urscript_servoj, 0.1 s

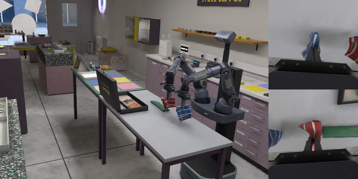R joints -3 42 29 79 -38 77 41, 517 -76 1012, 0 0 -100, 0 -100 0, 10. L joints -8 35 9 83 -26 71 26, 518 143 1013, 0 0 -100, 0 -100 0, 3. Torso joints 519. Base. Camera 1772 1760 1774, -42 -86 -30, -90 43 4
servoj([-0.0598, 0.7343, 0.5039, 1.3855, -0.6634, 1.3359, 0.7158]) # right
rq_move(233) # right
servoj([-0.1416, 0.6052, 0.1490, 1.4409, -0.4459, 1.2333, 0.4482]) # left
rq_move(248) # left
set_torso([0.519])
set_base([0.000, 0.000, 0.0000])

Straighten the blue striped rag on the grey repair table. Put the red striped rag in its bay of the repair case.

servoj([-0.0525, 0.7362, 0.5098, 1.3807, -0.6671, 1.3407, 0.6770]) # right
rq_move(252) # right
servoj([-0.1400, 0.6046, 0.1442, 1.4452, -0.4532, 1.2289, 0.4470]) # left
rq_move(255) # left
set_base([0.000, 0.000, 0.0001])
